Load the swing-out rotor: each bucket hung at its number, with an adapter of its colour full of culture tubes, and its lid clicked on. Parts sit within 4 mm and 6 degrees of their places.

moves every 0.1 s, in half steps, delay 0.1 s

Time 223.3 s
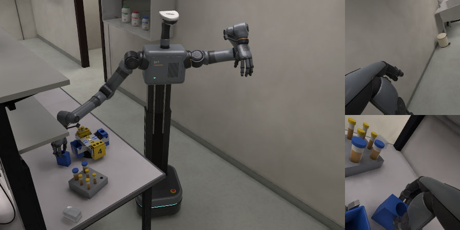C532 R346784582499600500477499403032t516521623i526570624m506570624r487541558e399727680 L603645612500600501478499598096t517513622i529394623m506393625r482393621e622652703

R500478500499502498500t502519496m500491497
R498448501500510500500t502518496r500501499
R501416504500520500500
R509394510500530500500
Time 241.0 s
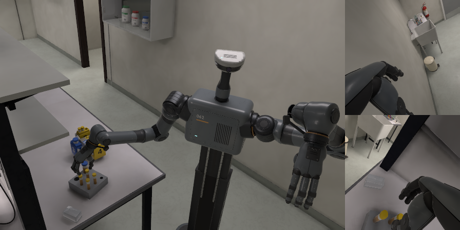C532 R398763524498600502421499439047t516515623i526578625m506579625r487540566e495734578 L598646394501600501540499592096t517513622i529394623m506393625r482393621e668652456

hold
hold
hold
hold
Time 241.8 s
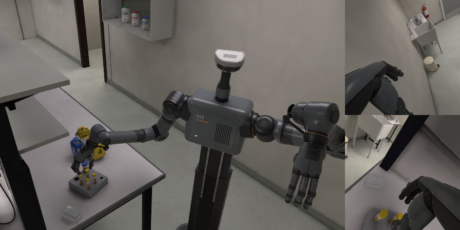C532 R398762525498600502421499439047t516515623i526578625m506579625r487540566e495734578 L598645394500600501540499592096t517513622i529394623m506393625r482393621e668652456

hold
R487500506500504500500 B500500500
R473502513497508499500
R467512516497514499500
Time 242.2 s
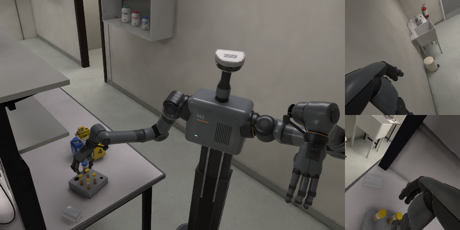C532 R396763526498600501419499441047t516515623i526578625m506579625r487540566e494734578 L598645394500600501540499592096t517513622i529394623m506393625r482393621e668652456

R468522518497518499500
R479526513497514499500
R491526505498508501500
R500516500501504502500
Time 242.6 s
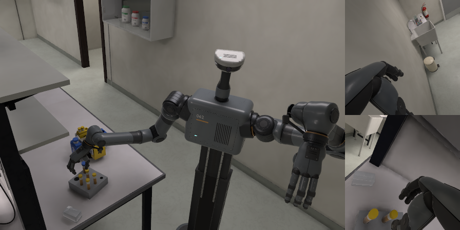C532 R391768529499600499413499450047t516515623i526578625m506579625r487540566e493735575 L597645394500600501540499592096t517513622i529394623m506393625r482393621e668652456

R502506499
hold
hold
R496514501t500503500i500497500m500497500
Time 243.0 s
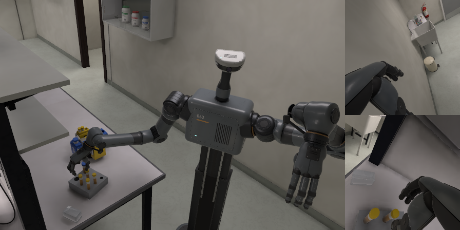C532 R391769529499600500413499450047t516515623i526578625m506579625r487540566e493735575 L598645394500600501540499592096t517513622i529394623m506393625r482393621e668652456

R492528502t500509500i499491500m500492500
R494536502t500512500i499488500m500488500
R498536501t500511500i499487500m500488500
R500528500t500510500i499494500m500489500
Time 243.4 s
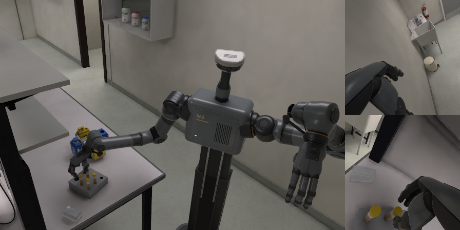C532 R390776529499600500413499450024t516526624i525566625m506567625r487540566e494735574 L597645394500600501540499592096t517513622i529394623m506393625r482393621e668652456

R502518499t500508500i499494500m500495500
R502508499t500502500m500496500
R500504500t501503499i500496499m500497499
Rt502513495i499492497m500493497r500500498
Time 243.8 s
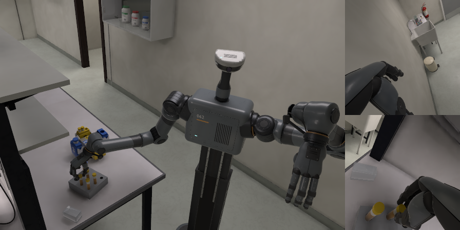C532 R390778529499600500413499450015t517530624i525562625m506561624r487540566e494735573 L598645394500600501540499592096t517513622i529394623m506393625r482393621e668652456

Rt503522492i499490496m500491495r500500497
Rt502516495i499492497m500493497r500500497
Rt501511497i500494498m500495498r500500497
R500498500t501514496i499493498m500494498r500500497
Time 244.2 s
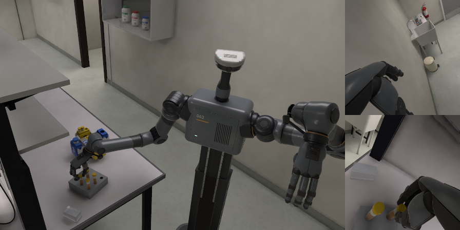C532 R390778529499600500413499450013t517532623i525561624m506560624r487540563e494735573 L598645394500600501540499592096t517513622i529394623m506393625r482393621e668652456

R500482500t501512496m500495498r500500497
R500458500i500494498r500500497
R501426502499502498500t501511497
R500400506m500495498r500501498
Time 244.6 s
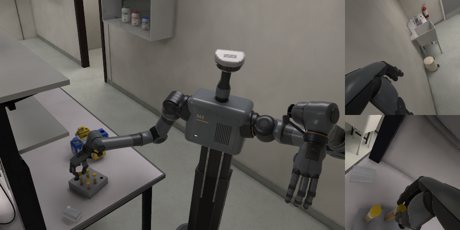C532 R390769529499600499413499451013t517532623i525561624m506560624r487540559e493735575 L597645394500600501540499592096t517513622i529394623m506393625r482393621e668652456

R500386519500504500500t501512497i499493498r500501498
R503386537500508500500t502514495m500494497
R507400565499512498500t502516495i499492498m500493497r500501499
R509420589499512498500i499491497m500492497
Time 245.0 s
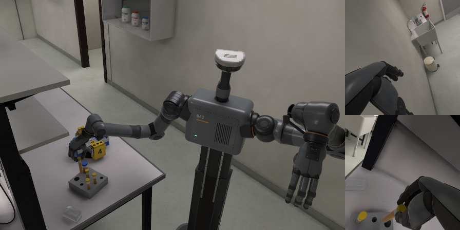C532 R391743540499600499410499457012t517532623i525562625m506561624r487542557e489731580 L598646394500600501540499592096t517513622i529394623m506393625r482393621e668652456

R511448610500512500500r500501499
R512470620500514500500r500501499
R513486624499514498500t501512496i499493497m500494497e530492530
R512496626499514498500t501509497i500495498m500496498
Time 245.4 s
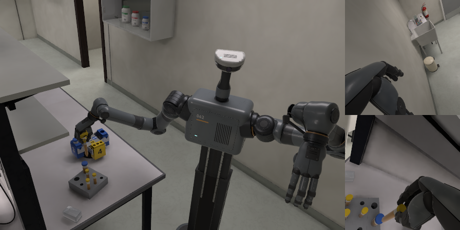C532 R393737563499600499406499465012t517532623i525561624m506560624r486543556e494728588 L598645394500600501540499592096t517513622i529394623m506393625r482393621e668652456

R512504626500514500500t501510497i500494498m500495498
R513510624502512499500t501514496i499493498m500494497
R512518613502510499500t502518494i499490497m500492496
R512524599500508500500t502519493m500491496
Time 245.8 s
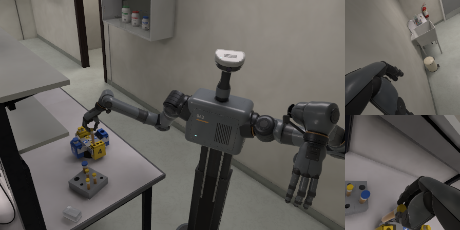C532 R396740592500600499403500475012t517532623i525561624m506561624r486543556e501726594 L598645394500600501540499592096t517513622i529394623m506393625r482393621e668652456

R508528567500506500500
R504528534500504500500
R501518510t501515495i499492497m500492496
R500506500t501511497i500494498m500494498
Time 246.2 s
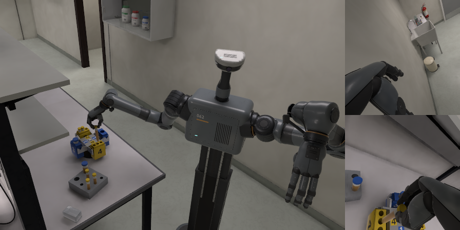C532 R397745600500600499403499477012t517532623i525561624m506561624r486543556e504726596 L598645394500600501540499592096t517513622i529394623m506393625r482393621e668652456

hold
R500500500t501511497
Rt501511497
R501504497502500506500
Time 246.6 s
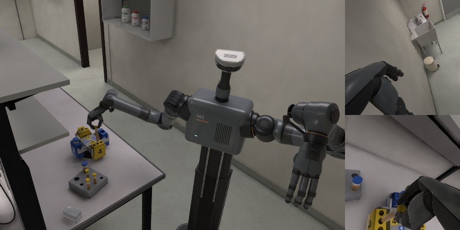C532 R397745600499600499403499477013t517532623i525561624m506561624r486543556e504726595 L598645394500600501540499592096t517513622i529394623m506393625r482393621e668652456

R505510494501500510500
R505514494i500495499
R501516497501500502500t501511497
R500520500
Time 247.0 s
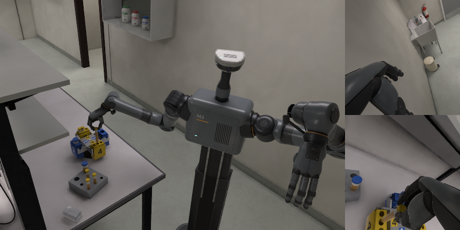C532 R398748599495600499403495477013t517532623i525561625m506561624r486543556e507728594 L598645394500600501540499592096t517513622i529394623m506393625r482393621e668652456

R500524500
R500536500t500510497
R501550502
R500556500t500509497m500495497
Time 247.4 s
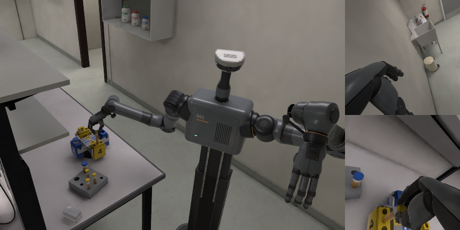C532 R398756599495600499403495477013t516532623i525561625m506561624r486543556e508729592 L598645394500600501540499592096t517513622i529394623m506393625r482393621e668652456

R500556500m500495498
R502556499
R502554499t501511497m500494498
R500538500t502511497i500495498
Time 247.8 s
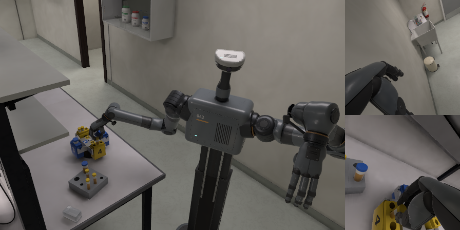C532 R398768599495600499403495477013t516532623i525561625m506561624r486543556e509731589 L598645394500600501540499592096t517513622i529394623m506393625r482393621e668652456

R500520500
hold
Rt501513496i500494498m500493497
Rt502516495i499493497m500492496
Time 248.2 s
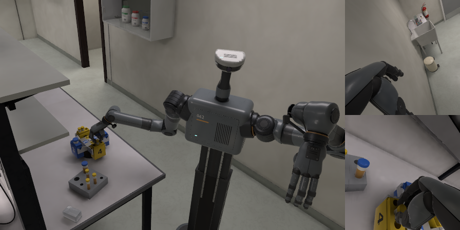C532 R398770599495600500403495477012t516532623i525561624m506561624r486543556e509731588 L598646394500600501540499592096t517513622i529394623m506393625r482393621e668652456

Rt502514496i500494498m500493497
Rt501509498i500496499m500495498
R501504502t500503500i500499500m500498500
Rt500499500i500501500m500501500
R500504500t500499500i500501500m500501500
R500500500t500498500i500502500m500502500
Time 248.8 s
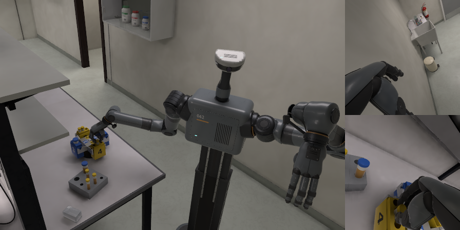C532 R398771599495600500403495477015t516530623i525562624m506562624r486543556e510731588 L598646394500600501540499592096t517513622i529394623m506393625r482393621e668652456

R498484501t500498500i500502500m500502500
R499466496t500494500i501506500m500508500r500499502e496500501
R499456471500502500500t500489500i501512500m500512500r500499505
R498456440500506500500t501488500i501513500m500513500r500497506
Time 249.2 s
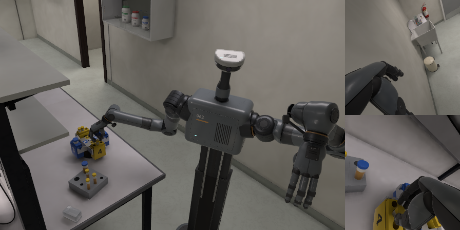C532 R398766598495600500403495477025t516526623i525567624m506567624r487542557e509732588 L597645394500600501540499592096t517513622i529394623m506393625r482393621e668652456

R497470409499510498500r500498506
R497484388501512496500r500499505
R494494380501514496500r500500504
R494500378501516497500
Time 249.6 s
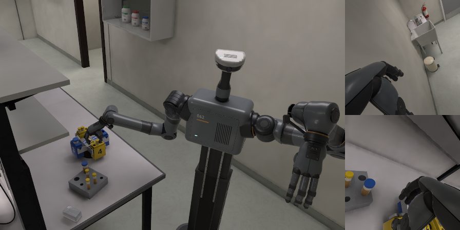C532 R397760577497600500401497485045t517516623i526578624m506578624r487540565e508736578 L598645394500600501540499592096t517513622i529394623m506393625r482393621e668652456

R496504380501514497500
R497508384499514498500
R497520394499512498500
R497530409499510498500e491504469
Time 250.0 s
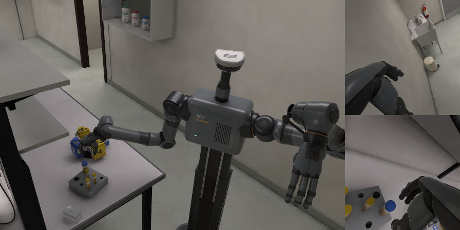C532 R396762551498600500400498497046t517515623i526578624m506578624r487540566e505740563 L598645394500600501540499592096t517513622i529394623m506393625r482393621e668652456

R499532442e494498506
R499532477500502500500e497496524
R501520496e499496517
Re500498506
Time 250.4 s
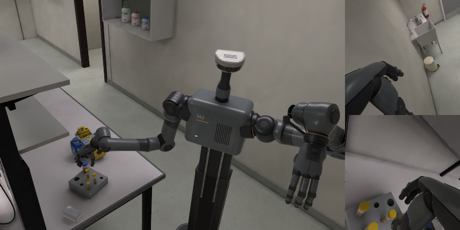C532 R396768540499600501400499500046t517515623i526578624m506578624r487540566e504740566 L598646394500600501540499592096t517513622i529394623m506393625r482393621e668652456

hold
hold
hold
hold
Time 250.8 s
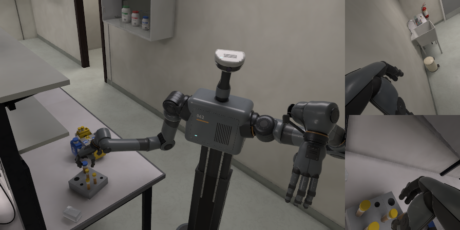C532 R396768540499600500400499500046t517515623i526578624m506578624r487540566e505740566 L598645394500600501540499592096t517513622i529394623m506393625r482393621e668652456

R498514501t500506500i500495500m500495500e498496513
R497528499t500511500i499490500m500489500e496492528
R499536498t500512500i499489500m500488500e496490533
R500536500t500510500i499489500m500488500e497490532
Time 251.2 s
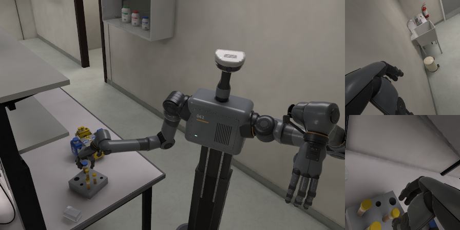C532 R396772540499600500400499500031t517523623i526571624m506571625r487540566e504738571 L598645394500600501540499592096t517513622i529394623m506393625r482393621e668652456

R500528500t500509500i499491500m500495500e498492526
R500518500t500502500i500496500m500495500e497494518
R500508500t500497500i500501500m500499500e497494516
R500504500t501508498i500496499m500494498r500500499e495494516
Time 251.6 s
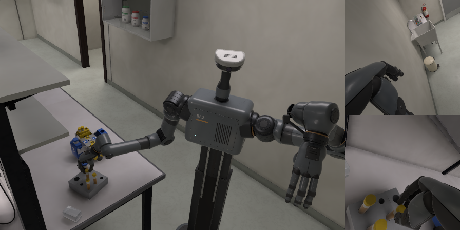C532 R396778539499600500400499500016t517530623i525562625m506562625r487540566e503737575 L598645394500600501540499592096t517513622i529394623m506393625r482393621e668652456

Rt502519494i499491497m500491496r500500497e497496511
Rt501515496i499493498m500493497
Rt501514495i499493497m500492496r500500497
Rt501514495r500500497
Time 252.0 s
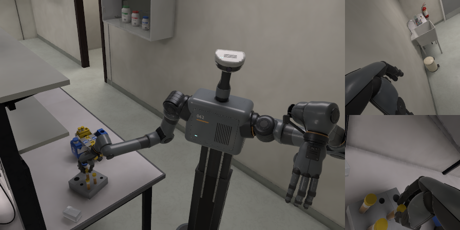C532 R396778539499600500400499500012t517532623i525561624m506561624r487540563e503736577 L598645394500600501540499592096t517513622i529394623m506393625r482393621e668652456

R500498500t501515495i499492498m500490497r500500497
R500482500t501517495i499491498r500500497
R500460500m500490496r500500497
R500432500500502500500
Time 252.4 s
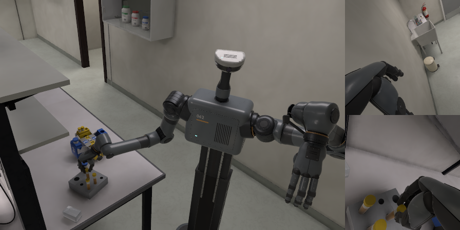C532 R396774539499600500400499500012t517531623i525560624m506560625r487540559e502736577 L597645394500600501540499592096t517513622i529394623m506393625r482393621e668652456

R501408502500506500500t501515495i499493497m500492496r500501498
R501394510500518500500t501514496i500494498
R501388523500528500500r500501499
R503394543500538500500t502516495i499493498r500501499
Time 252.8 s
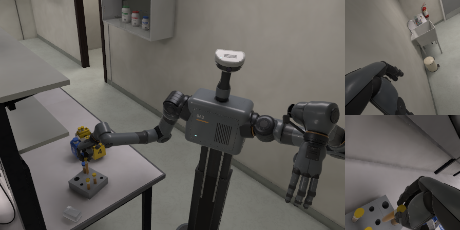C532 R396752542498600500401498513012t517531623i525560624m506560624r487541557e497735576 L598645394500600501540499592096t517513622i529394623m506393625r482393621e668652456

R506406565502544499500r500501499
R507430590502548499500t501515496r500502499e479490507
R508454608500550500500m500492497e491492513
R511476618500552500500e502496512
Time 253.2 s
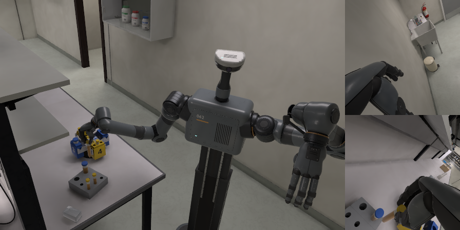C532 R398735564498600500414498551012t517531623i525560624m506560624r486543556e493734577 L598646394500600501540499592096t517513622i529394623m506393625r482393621e668652456

R512492620500552500500t501514496i500494498m500493497e506496513
R510500620502548499500t501513496e507496515
R511504618503544501500t501512496i500495498e505494517
R511508610503538501500t501511496m500493497e508494519
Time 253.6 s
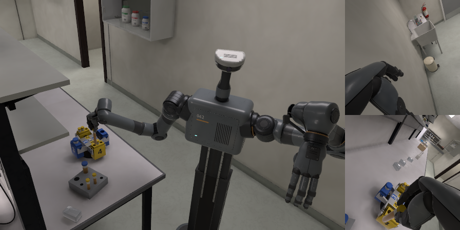C532 R400735587498600501434498575012t517531623i525560624m506561625r486543556e495733580 L598645394500600501540499592096t517513622i529394623m506393625r482393621e668652456

R509512596502530499500e507494517
R507516569502520499500t501513496i500494498
R504516541502510499500t502516495i499493497m500492496
R501510516t502518495i499492498m500491496
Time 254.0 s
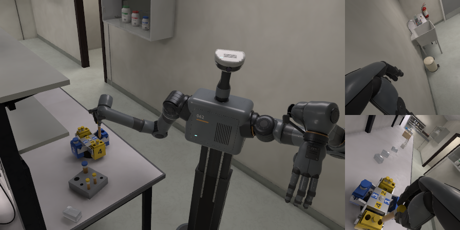C532 R402738602498600501447498585012t517531623i525560624m506560624r486543556e496732582 L598645394500600501540499592096t517513622i529394623m506393625r482393621e668652456

R501502502501502502500t502519494i499491497m500490496
hold
Rt502517494
Rt502516495i499492497m500491496
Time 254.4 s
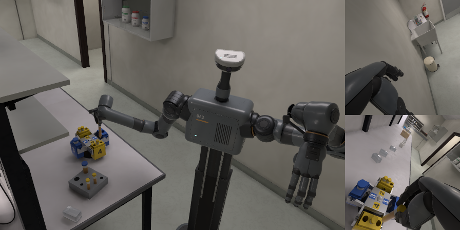C532 R402738603498600502448497585012t517532623i525560624m506560624r486543556e496732582 L598646394500600501540499592096t517513622i529394623m506393625r482393621e668652456

R498504501t502515495
R496510501499500498500i499493498
R497520499t501514496m500492497
R499530498
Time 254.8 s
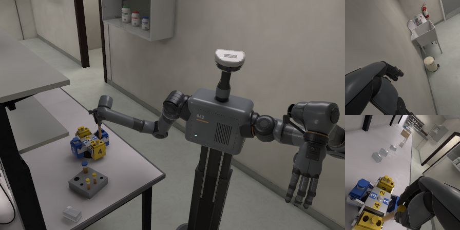C532 R401741603498600501448498585012t517531623i525560624m506560624r486543556e497733582 L598645394500600501540499592096t517513622i529394623m506393625r482393621e668652456

R500538500
R500540500t501513496i500494498
R500532500
R503526501m500493497
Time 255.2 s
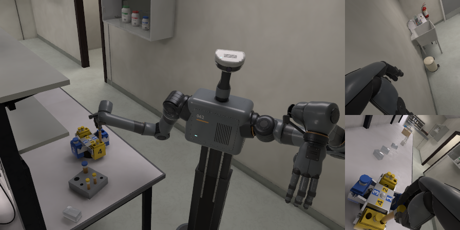C532 R401749603498600501448498585012t517531623i525560624m506560625r486543556e499734580 L598645394500600501540499592096t517513622i529394623m506393625r482393621e668652456

R503536501t501512496
R500548500
R500556500e516504499
R500556500
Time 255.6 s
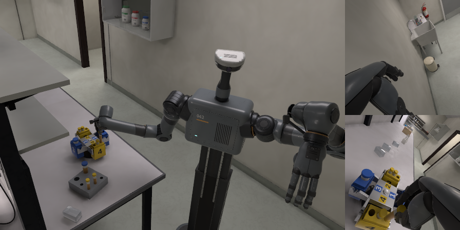C532 R401759603499600501448498585012t517531623i525560624m506560625r486543556e502735580 L598645394500600501540499592096t517513622i529394623m506393625r482393621e668652456

R501556502t501515496i500494498m500492497
R500554500i500493498
R501538497
R502520499
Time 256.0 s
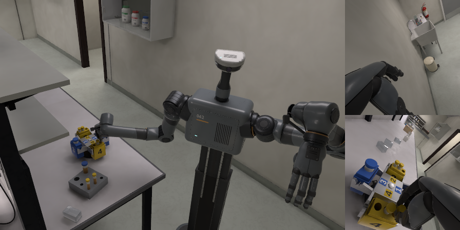C532 R401770603499600501448498585012t517531623i525560624m506560625r486543556e505736578 L598645394500600501540499592096t517513622i529394623m506393625r482393621e668652456

hold
Rt502512497i500494498
Rm500493497
Rt501511497i500495498
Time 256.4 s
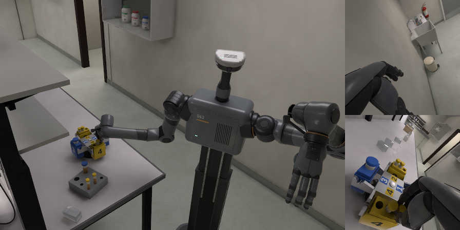C532 R401770603498600501448498585012t517531623i525560624m506560625r486543556e505736578 L598646394500600501540499592096t517513622i529394623m506393625r482393621e668652456

R498504501t501509498i500496499m500495498
R498506501t500503499i500499499m500498499
R500508500t500499500i500501500m500501500
R500506500t500499500i500501500m500501500
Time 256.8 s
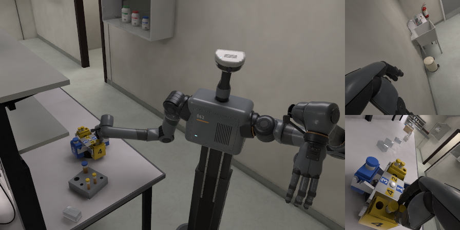C532 R401770603498600501448498585014t517530623i525560624m506561625r486543556e505736578 L598646394500600501540499592096t517513622i529394623m506393625r482393621e668652456

R500502500t500499500i500502500m500502500
R500484500t500498500i500503500m500503500
R501468496t500494500i501507500m500508500r500499502
R502458472500496500500t500489500i501512500m500512500r500498505
